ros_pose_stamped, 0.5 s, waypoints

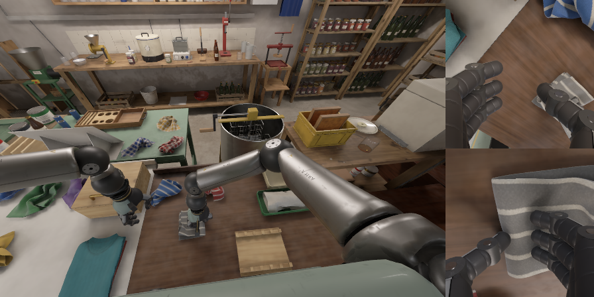R 385 75 18, 0 5 -100, -3 100 5, 22, tips 0 -19 143, 23 20 145, 0 20 146, -23 20 145. L 396 297 167, -1 0 -100, 64 -77 -1, 38, tips 0 28 145, 23 -27 147, 0 -27 147, -23 -27 147. Base. Camera 134 -6 776, 68 -8 -73, -11 -99 0
right_pose: {position: {x: 0.3846, y: 0.0748, z: 0.0182}, orientation: {x: -0.014, y: 1.000, z: 0.025, w: 0.002}}
right_gripper: {position: 0.0217}
right_thumb: {thumb_x: 0.0000, thumb_y: -0.0193, thumb_z: 0.1429}
right_index: {index_x: 0.0230, index_y: 0.0200, index_z: 0.1451}
right_middle: {middle_x: 0.0000, middle_y: 0.0201, middle_z: 0.1455}
right_ring: {ring_x: -0.0230, ring_y: 0.0197, ring_z: 0.1452}
left_pose: {position: {x: 0.3964, y: 0.2973, z: 0.1668}, orientation: {x: -0.940, y: -0.340, z: 0.004, w: 0.002}}
left_gripper: {position: 0.0377}
left_thumb: {thumb_x: 0.0000, thumb_y: 0.0285, thumb_z: 0.1450}
left_index: {index_x: 0.0230, index_y: -0.0271, index_z: 0.1470}
left_middle: {middle_x: 0.0000, middle_y: -0.0269, middle_z: 0.1469}
left_ring: {ring_x: -0.0230, ring_y: -0.0270, ring_z: 0.1468}
base: {forward: 0.0000, left: 0.0000, turn_left: 0.000}

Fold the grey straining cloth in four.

right_pose: {position: {x: 0.3846, y: 0.0777, z: 0.0150}, orientation: {x: -0.014, y: 1.000, z: 0.023, w: 0.002}}
right_gripper: {position: 0.0000}
right_thumb: {thumb_x: 0.0000, thumb_y: -0.0114, thumb_z: 0.1417}
right_index: {index_x: 0.0230, index_y: 0.0144, index_z: 0.1452}
right_middle: {middle_x: 0.0000, middle_y: 0.0145, middle_z: 0.1455}
right_ring: {ring_x: -0.0230, ring_y: 0.0140, ring_z: 0.1453}
left_pose: {position: {x: 0.3965, y: 0.2972, z: 0.1669}, orientation: {x: -0.940, y: -0.340, z: 0.004, w: 0.003}}
left_gripper: {position: 0.0379}
left_thumb: {thumb_x: 0.0000, thumb_y: 0.0286, thumb_z: 0.1449}
left_index: {index_x: 0.0230, index_y: -0.0272, index_z: 0.1469}
left_middle: {middle_x: 0.0000, middle_y: -0.0270, middle_z: 0.1468}
left_ring: {ring_x: -0.0230, ring_y: -0.0269, ring_z: 0.1468}
base: {forward: 0.0002, left: -0.0001, turn_left: 0.000}
